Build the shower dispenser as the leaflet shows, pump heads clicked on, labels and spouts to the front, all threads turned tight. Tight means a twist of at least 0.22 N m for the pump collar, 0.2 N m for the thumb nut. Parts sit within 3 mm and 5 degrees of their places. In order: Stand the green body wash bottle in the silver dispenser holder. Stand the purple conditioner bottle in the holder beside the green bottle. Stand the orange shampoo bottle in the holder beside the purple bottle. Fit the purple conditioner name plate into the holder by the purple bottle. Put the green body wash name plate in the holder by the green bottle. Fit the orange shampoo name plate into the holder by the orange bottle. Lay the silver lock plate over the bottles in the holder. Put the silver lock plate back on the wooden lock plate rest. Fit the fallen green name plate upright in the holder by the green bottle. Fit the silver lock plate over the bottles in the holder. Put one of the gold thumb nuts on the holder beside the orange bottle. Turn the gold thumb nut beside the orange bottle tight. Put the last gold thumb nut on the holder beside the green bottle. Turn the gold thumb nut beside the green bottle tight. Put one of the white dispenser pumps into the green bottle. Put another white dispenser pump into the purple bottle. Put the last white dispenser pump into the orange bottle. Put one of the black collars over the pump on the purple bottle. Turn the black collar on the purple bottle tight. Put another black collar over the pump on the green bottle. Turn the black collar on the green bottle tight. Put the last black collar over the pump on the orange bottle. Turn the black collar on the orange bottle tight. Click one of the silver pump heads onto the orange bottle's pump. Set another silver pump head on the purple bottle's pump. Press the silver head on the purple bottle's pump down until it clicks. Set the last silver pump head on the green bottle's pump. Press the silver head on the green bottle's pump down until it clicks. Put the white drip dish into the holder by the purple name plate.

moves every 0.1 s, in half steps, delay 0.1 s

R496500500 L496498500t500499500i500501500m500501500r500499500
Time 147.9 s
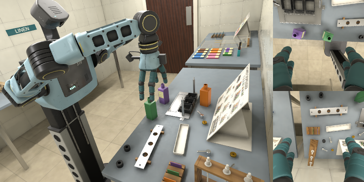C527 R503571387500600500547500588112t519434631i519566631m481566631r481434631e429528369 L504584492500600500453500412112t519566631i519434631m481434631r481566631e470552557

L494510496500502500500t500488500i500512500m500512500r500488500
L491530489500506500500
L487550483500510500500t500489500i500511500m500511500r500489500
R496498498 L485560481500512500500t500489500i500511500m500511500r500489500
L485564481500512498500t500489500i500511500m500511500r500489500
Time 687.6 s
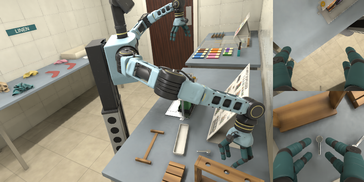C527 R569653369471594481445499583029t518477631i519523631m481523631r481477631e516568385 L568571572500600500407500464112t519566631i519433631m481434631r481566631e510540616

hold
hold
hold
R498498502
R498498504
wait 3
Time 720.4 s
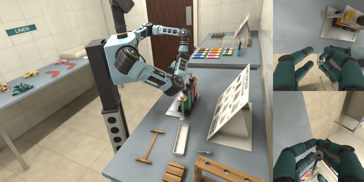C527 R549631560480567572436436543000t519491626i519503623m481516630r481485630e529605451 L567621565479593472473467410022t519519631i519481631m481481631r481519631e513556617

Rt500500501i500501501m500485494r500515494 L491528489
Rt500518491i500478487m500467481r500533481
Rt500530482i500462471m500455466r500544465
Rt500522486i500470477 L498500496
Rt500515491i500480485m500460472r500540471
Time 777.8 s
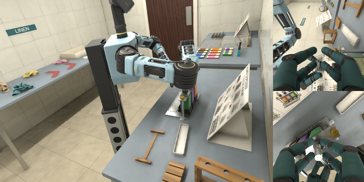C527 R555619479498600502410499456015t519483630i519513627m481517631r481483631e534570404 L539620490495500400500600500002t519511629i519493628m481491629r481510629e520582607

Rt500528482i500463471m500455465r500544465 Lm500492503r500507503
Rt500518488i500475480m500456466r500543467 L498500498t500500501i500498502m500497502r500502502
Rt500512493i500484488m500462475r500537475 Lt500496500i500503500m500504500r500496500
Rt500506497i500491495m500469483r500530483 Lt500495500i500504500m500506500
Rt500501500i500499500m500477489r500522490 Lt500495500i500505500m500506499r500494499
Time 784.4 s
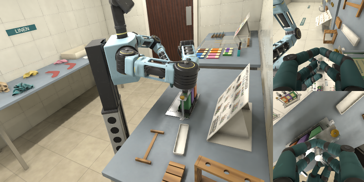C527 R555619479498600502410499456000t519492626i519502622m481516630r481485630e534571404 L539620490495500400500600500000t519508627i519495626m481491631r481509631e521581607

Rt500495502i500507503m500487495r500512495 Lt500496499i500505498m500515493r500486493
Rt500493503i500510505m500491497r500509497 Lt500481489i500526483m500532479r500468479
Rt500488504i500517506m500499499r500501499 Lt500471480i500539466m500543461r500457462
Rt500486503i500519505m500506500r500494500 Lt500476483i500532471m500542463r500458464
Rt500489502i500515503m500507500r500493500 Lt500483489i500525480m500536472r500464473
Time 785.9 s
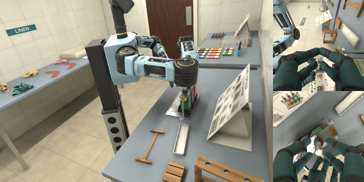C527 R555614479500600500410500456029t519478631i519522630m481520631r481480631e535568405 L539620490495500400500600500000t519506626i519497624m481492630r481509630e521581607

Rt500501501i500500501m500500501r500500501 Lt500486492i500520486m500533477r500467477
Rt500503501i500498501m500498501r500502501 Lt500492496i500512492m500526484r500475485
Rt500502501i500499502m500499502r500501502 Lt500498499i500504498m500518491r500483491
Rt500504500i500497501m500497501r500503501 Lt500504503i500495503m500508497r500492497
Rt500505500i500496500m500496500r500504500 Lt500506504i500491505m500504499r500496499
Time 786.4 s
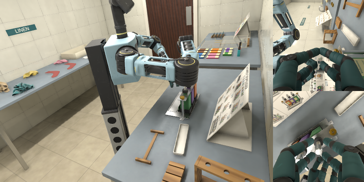C527 R555613479499600500410499456017t519484631i519517631m481515631r481485631e535568405 L539620490495500400500600500000t519508627i519496625m481492631r481509630e521581607

Rt500505500i500495500m500495500r500505500
Rt500505500i500495500m500495500r500505500 Lt500492496i500510495m500519490r500482490
Rt500505500i500496500m500495500r500505500 Lt500477486i500530479m500535475r500465476
Rt500505500i500495500m500495500r500505500 Lt500471479i500539466m500544460r500456461
Rt500505500i500495500m500495500r500505500 Lt500479486i500529476m500539467r500461468
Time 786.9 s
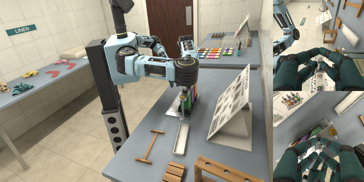C527 R555613479500600500410499456003t519491631i519511631m481508631r481492631e535568405 L539620490495500400500600500000t519506627i519497625m481492631r481509630e521581607

R498502500t500504500 Lt500485491i500522484m500533476r500467477
R498506500i500495500 Lt500491495i500514491m500526484r500475484
R498508500t500513493i500481490m500479489r500520489 Lt500497499i500505497m500518491r500483491
R498508500t500512494i500482491m500481490r500519490 Lt500503502i500496502m500508497r500492497
R498508498t500505498i500493497m500491496r500509496 Lt500506503i500492504m500504499r500496499
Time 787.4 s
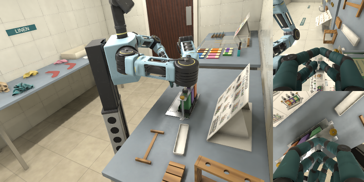C527 R555614479499600500410499456000t519496631i519506631m481505632r481494631e535568405 L539620490495500400500600500000t519507627i519496625m481492631r481509631e521581607

R498508498t500502499i500496498m500494497r500506497 Lm500504498
Ri500496498m500495497 Lt500493497i500510495m500519490r500482491
Rr500505497 Lt500478487i500529480m500535475r500465476
Ri500496498 Lt500471479i500538466m500544460r500456461
Rr500505498 Lt500479486i500529476m500539468r500461468
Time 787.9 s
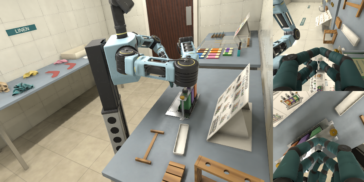C527 R555615479499600500410499456000t519495631i519508631m481506631r481494631e535569405 L539620490495500400500600500000t519506627i519497625m481492631r481508631e521581607

Rm500495498r500505498 Lt500485491i500522484m500533476r500467476
Rt500502499 Lt500491495i500514491m500526484r500474484
Rm500496498r500504498 Lt500497499i500505497m500518491r500483491
Ri500496498 Lt500503502i500496502m500509496r500492496
Lt500506503i500492504m500504498r500496498
Rm500496498
Rr500503498 Lt500494497i500508496m500517492r500483492
Rm500497498 Lt500479488i500528481m500533477r500467478
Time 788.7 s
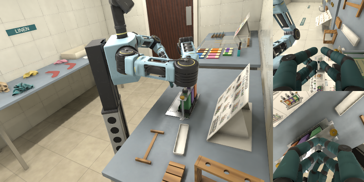C527 R555615479499600500410499456000t519495631i519508631m481506631r481494630e535569405 L539620490495500400500600500006t519512630i519490628m481491631r481510631e521581607

Lt500470479i500538466m500544461r500457462
Rr500503499 Lt500477484i500531473m500542464r500459465
Lt500480487i500527478m500538469r500462470
Rm500497499 Lt500491494i500514490m500526482r500474482
Lt500509502i500491502m500503496r500496496
Lt500520505i500476506m500489501r500511501
Ri500497498 Li500476506m500487501r500512501
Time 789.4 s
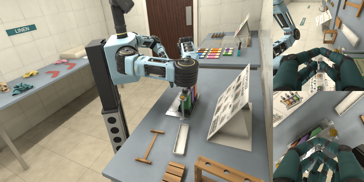C527 R555615479499600500410499456000t519495631i519508631m481506630r481494630e535569405 L539620490495500400500600500000t519509627i519496625m481491630r481509630e521581607

Rt500502499r500502499 Lt500511502i500484504m500487501r500513501
L498498502t500502500i500495501m500494500r500506500
Rm500498499 L499498512t500498500i500500501m500499500r500501500
L501500522i500502500
L500500536t500498500
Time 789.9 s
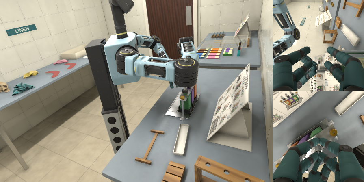C527 R555615478499600500410499456000t519495631i519508630m481506630r481494630e535569405 L539620490495500400500600500033t519525631i519475630m481479631r481521631e521581607

L501500544t500498499i500502500
L501500548i500502500
L499498542t500498500
hold
L499498512i500501500
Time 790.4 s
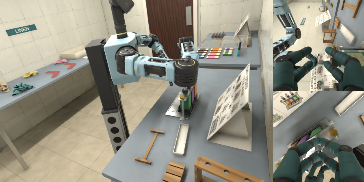C527 R555615479499600500410499456000t519495631i519508630m481507630r481494630e535569405 L540620498496500400500600500028t519522631i519478631m481480631r481520631e517577612

L500500504
Lt500499500i500502500
L498500500
hold
R498504500
R498510500
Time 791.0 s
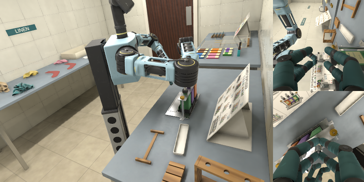C527 R555615479499600500410499456000t519495631i519508630m481507630r481494630e535569405 L540620500495500400500600500024t519520631i519480630m481480631r481520631e516577612

R498514500
R498518498r500501499
R498518498
R498520498
Rm500499500
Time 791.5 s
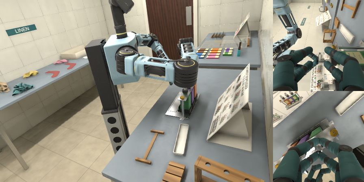C527 R555617479500600500410500456000t519495631i519508630m481506629r481493629e535569405 L540620500495500400500600500024t519520631i519480630m481480631r481520631e516577612

R498518500
hold
hold
hold
hold
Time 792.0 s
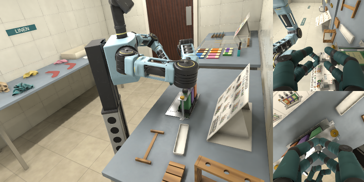C527 R555618479499600500410500456000t519495631i519508630m481506629r481493629e535570405 L540620500495500400500600500024t519520631i519480630m481480631r481520631e516577612

R498504500
R498500500
R498496500
R498492500t500501499
Rt500496500i500502500m500505501r500496501
Rt500486501i500511501m500515502r500486502
Rt500481501i500517501m500520502r500480502
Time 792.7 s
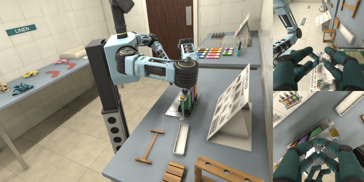C527 R555617479499600500410499456000t519494630i519508630m481507630r481492629e535570405 L540620500495500400500600500024t519520631i519480630m481480631r481520631e516577612

Rt500485500m500516501r500484501
Rm500508500r500492500
hold
Ri500501500
R498500498500498500500t500501500m500499500r500501500
R498508500500488500500i500499500
